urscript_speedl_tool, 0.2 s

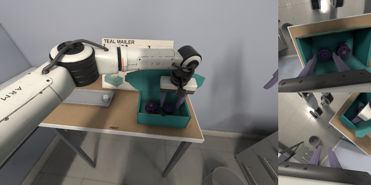R 419 201 245, 0 100 0, -40 0 91, 30. L 151 389 352, 2 99 17, -99 0 11, 67. Head 10 41. Camera 437, 0 66 75, 100 0 0

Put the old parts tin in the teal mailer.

speedl(in_tool([0.000, 0.000, 0.000, 0.00, 0.00, 0.00]), a=5) # right
rq_move(196) # right
speedl(in_tool([0.009, 0.024, -0.193, -0.02, 0.00, -0.13]), a=5) # left
rq_move(121) # left
set_head([0.00, 0.00])
